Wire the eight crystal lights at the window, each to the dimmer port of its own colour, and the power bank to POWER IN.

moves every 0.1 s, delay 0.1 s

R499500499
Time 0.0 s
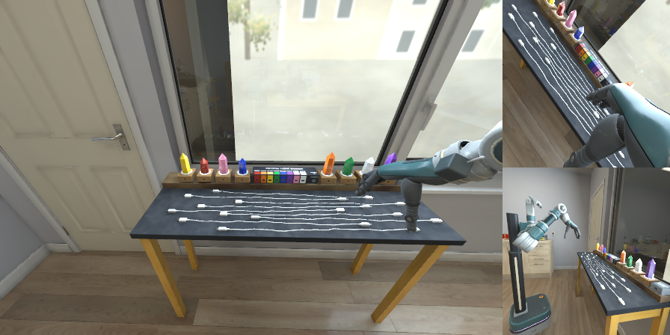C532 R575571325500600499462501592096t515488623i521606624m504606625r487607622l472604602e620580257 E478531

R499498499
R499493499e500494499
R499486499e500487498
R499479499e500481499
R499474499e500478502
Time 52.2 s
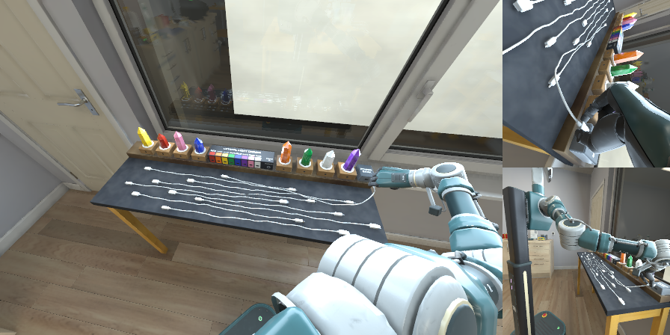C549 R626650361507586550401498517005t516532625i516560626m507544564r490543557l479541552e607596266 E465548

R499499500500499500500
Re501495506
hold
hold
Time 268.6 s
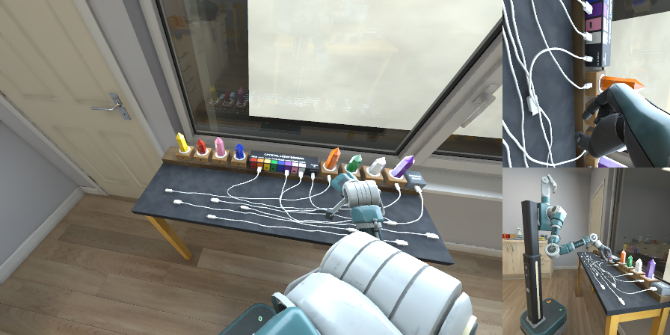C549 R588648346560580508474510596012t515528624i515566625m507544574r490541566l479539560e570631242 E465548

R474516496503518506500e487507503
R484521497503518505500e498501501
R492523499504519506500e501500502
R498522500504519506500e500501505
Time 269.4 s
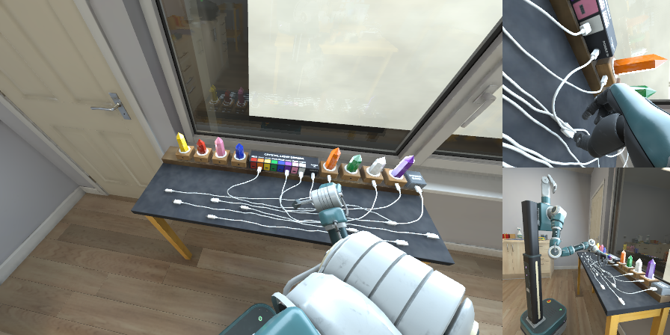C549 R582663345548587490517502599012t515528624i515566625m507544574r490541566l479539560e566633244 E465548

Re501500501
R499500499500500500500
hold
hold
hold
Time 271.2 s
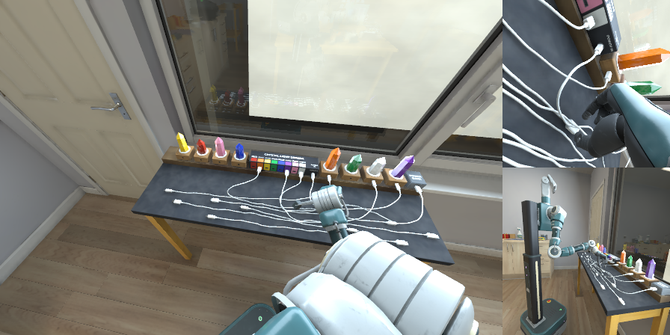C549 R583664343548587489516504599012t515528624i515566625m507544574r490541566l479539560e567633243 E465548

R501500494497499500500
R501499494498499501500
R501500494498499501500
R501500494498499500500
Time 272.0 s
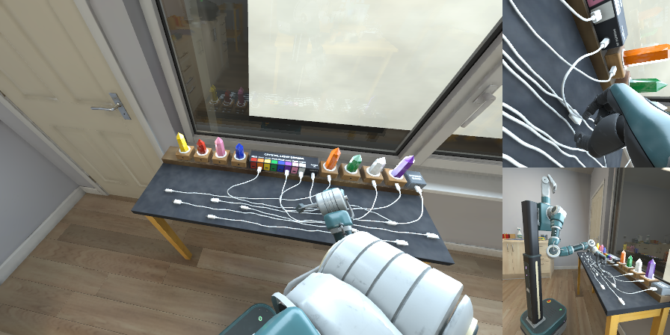C549 R584664339547587484513511599012t515528624i515566625m507544574r490541566l479539560e570631241 E465548

R501501495498499500500
R500502495498499501500
R500504496
R500505497
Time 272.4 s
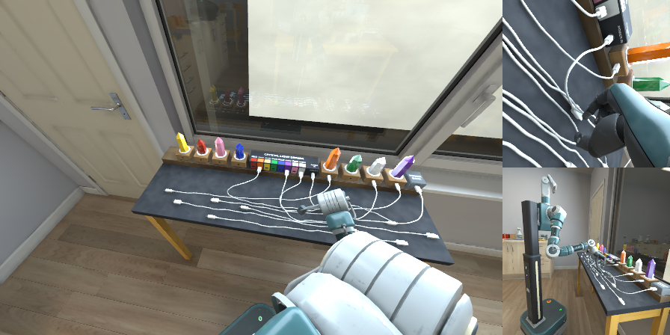C549 R584665337547587482511514598012t515528624i515566625m507544574r490541566l479539560e571631240 E465548

R499506499
R499505499
R499505499
R499505499
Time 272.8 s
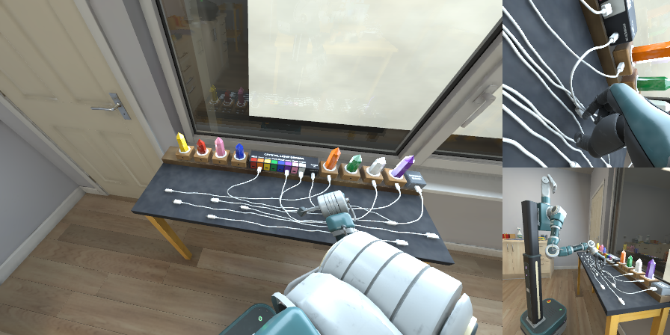C549 R584667336547587482511514598012t515528624i515566625m507544574r490541566l479539560e570631240 E465548

R499500499
R499498500
hold
hold
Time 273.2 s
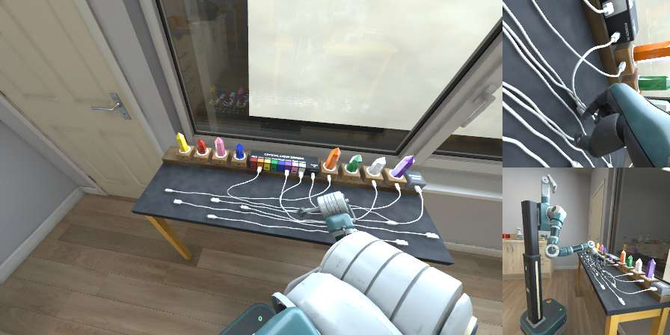C549 R584667336547587482511514598012t515528624i515565625m507544574r490541566l479539560e570631240 E465548

hold
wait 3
R499499500499499499500
R499499501
R499499503
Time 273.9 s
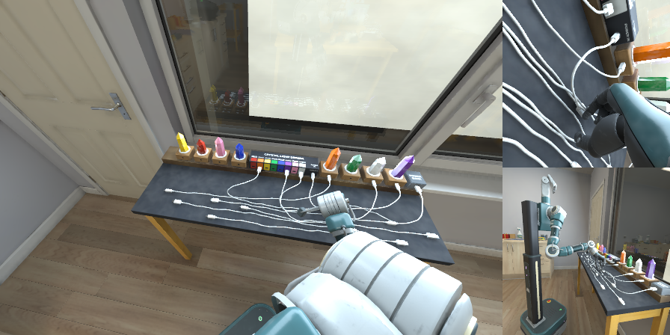C549 R584667337548586482510515598012t515528624i515566625m507544574r490541566l479539560e570631240 E465548

R500499505
R500499506
R499499506
R499500505
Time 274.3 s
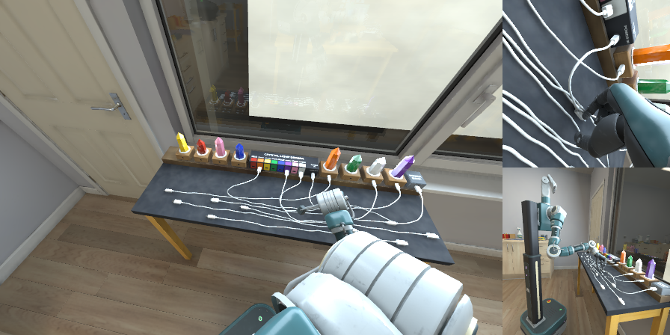C549 R584667339547586482510515598012t515528624i515566625m507544574r490541566l479539560e571631243 E465548

R499500505
R499501505
R498502505
R498503504
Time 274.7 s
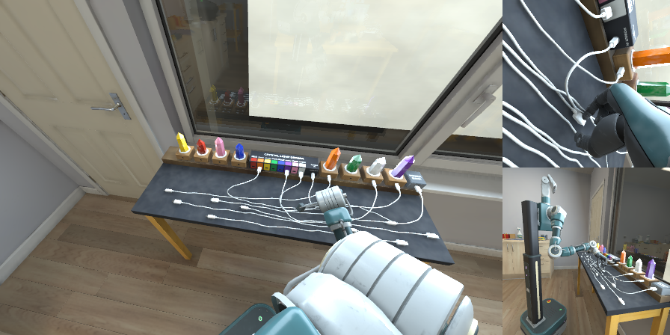C549 R584667341548586482510515598011t515528624i515564625m507544574r490541566l479539560e570632245 E465548

R498504504
R498506503
R499500499500500500500
Ri499505501
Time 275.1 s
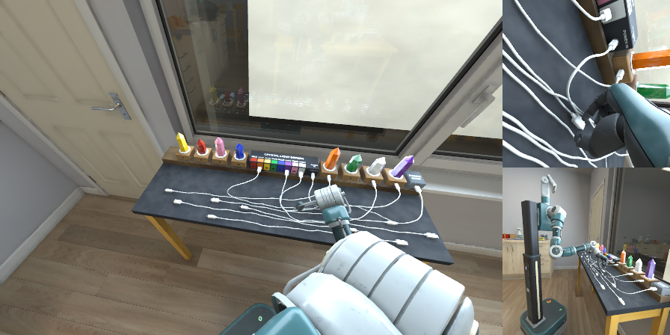C549 R584667343548586482511514598010t515528624i515563625m507544574r490541566l479539560e570632246 E465548

Ri499505501
Ri500504501
hold
hold
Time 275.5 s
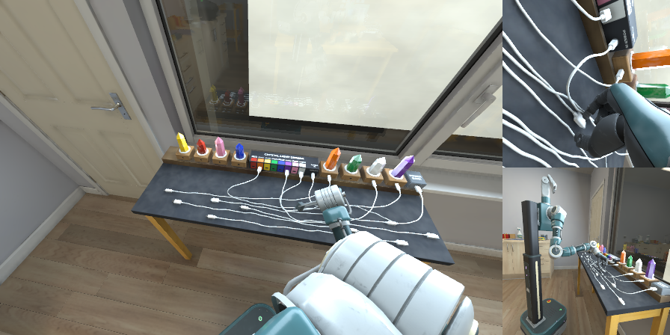C549 R584667342548586482511514598013t515528624i515568626m507544574r490541566l479539560e570632246 E465548

R500500499
Ri500499500
R500500498i500498500
R499500497i500497500
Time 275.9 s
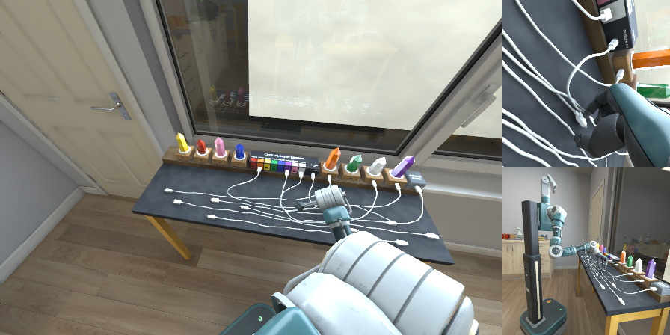C549 R584667342548586482511515598013t515528624i515569626m507544574r490541566l479539560e570632245 E465548

R499500496
R498500495i500497499
R499500494i500497499
R498500494i500497499
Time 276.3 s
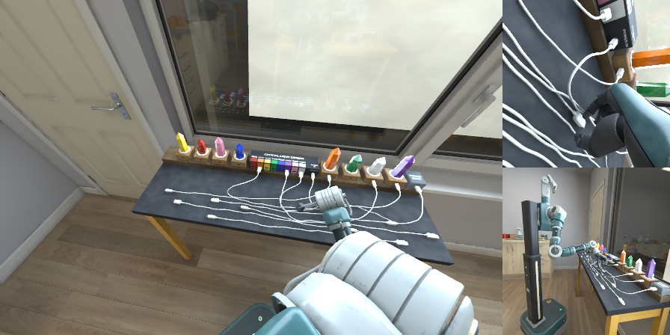C549 R584667340548586482511515598012t515528624i515566625m507544574r490541566l479539560e570632244 E465548

R499499495i500498500
R498498497
R499496499
R499496502i500501500
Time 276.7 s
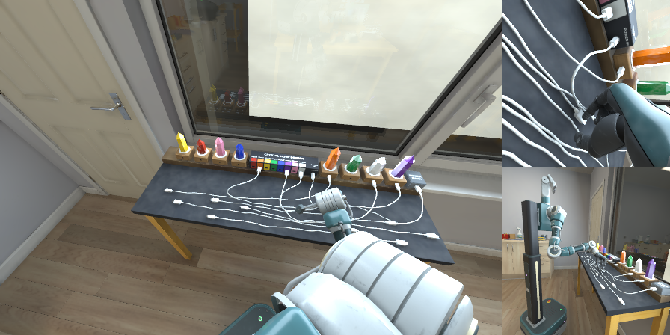C549 R584667339548586482511515598011t515528624i515564625m507544574r490541566l479539560e570632243 E465548

R499496504
hold
hold
hold
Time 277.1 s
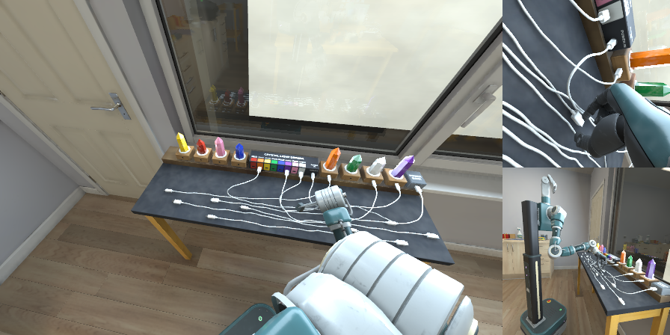C549 R583666340548586482511515598012t515528624i515565625m507544574r490541566l479539560e570632244 E465548

R500500500
R502501501500499500500
R504501502
R504501502500498501500
R504502503
R504503503
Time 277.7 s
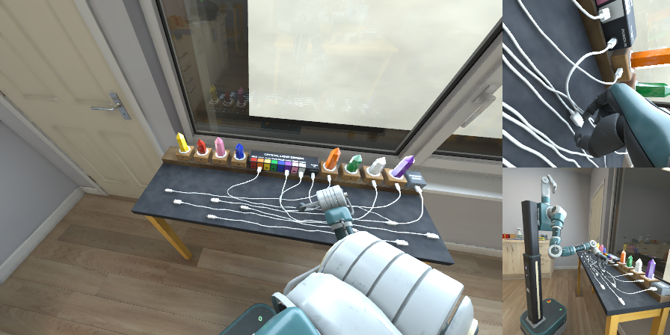C549 R585666341547586483508515599012t515528624i515565625m507544574r490541566l479539560e572631245 E465548

R503503503
R503503502
R503504501
R502505499
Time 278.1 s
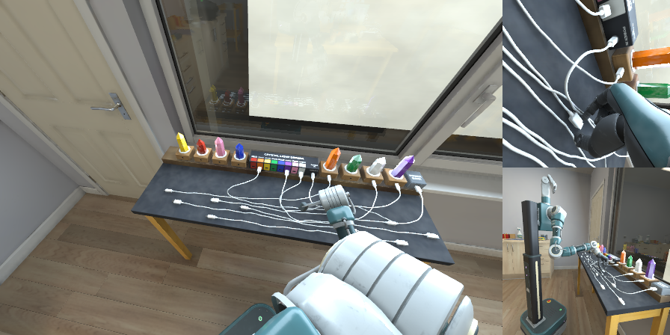C549 R587668343547586483508515599012t515528624i515565625m507544574r490541566l479539560e572631245 E465548

R500505499
R498504499
R499500500i500501500
hold
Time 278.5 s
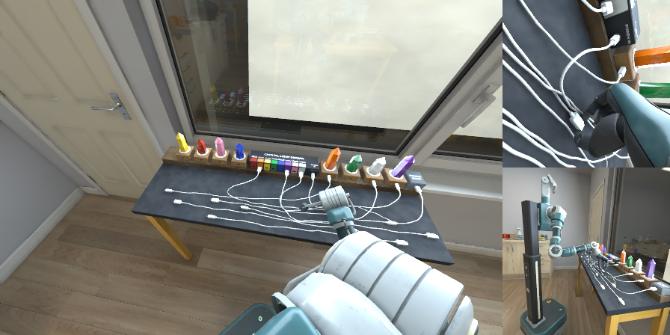C549 R587669343548586483508514599011t515528624i515565625m507544574r490541566l479539560e572631245 E465548

hold
R499500499
hold
Ri500502500
hold
R500500500498500500500i500502501
